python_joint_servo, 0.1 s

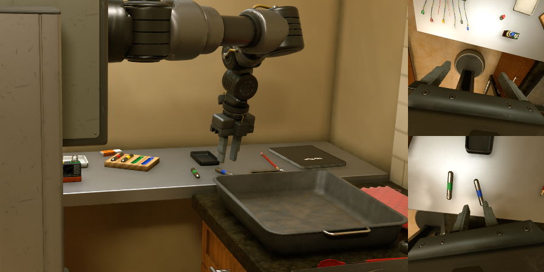R joints 88 68 -108 76 -60 6 82, 512 -592 59, 17 6 -98, 31 -95 0, 30. L joints 135 -4 -121 101 -48 38 -163, 457 -9 313, 0 0 -100, 0 -100 0, 110. Torso joints 807. Camera -1141 8 537, 93 -30 -23, -30 -95 4
right.servo_j([1.534, 1.183, -1.885, 1.328, -1.048, 0.097, 1.430])
right.gripper.move(0.030)
left.servo_j([2.355, -0.074, -2.105, 1.758, -0.833, 0.665, -2.841])
left.gripper.move(0.110)
torso.move(0.807)

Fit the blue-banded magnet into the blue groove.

right.servo_j([1.538, 1.201, -1.894, 1.310, -1.054, 0.116, 1.353])
